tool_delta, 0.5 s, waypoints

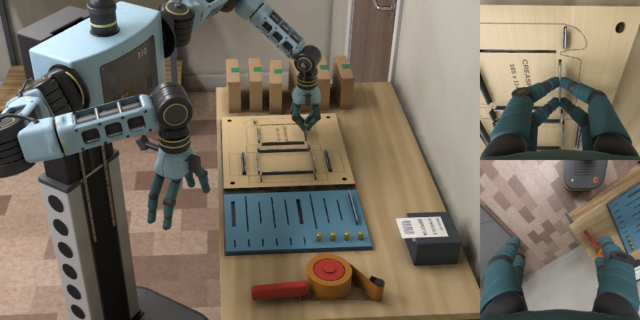R -134 887 1128, 0 100 0, 53 0 85, 112, tips 19 -66 131, 19 66 131, -19 66 131, -19 -66 131. L 183 1202 1912, 0 100 0, 100 0 4, 0, tips 19 6 130, 19 -6 130, -19 -6 131, -19 6 131. Base. Camera 2056, -1 57 82, 100 2 0

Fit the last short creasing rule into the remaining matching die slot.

R500499500500500500500 L500500504500500500500t500486492i500522487m500524485r500476485 B500500500
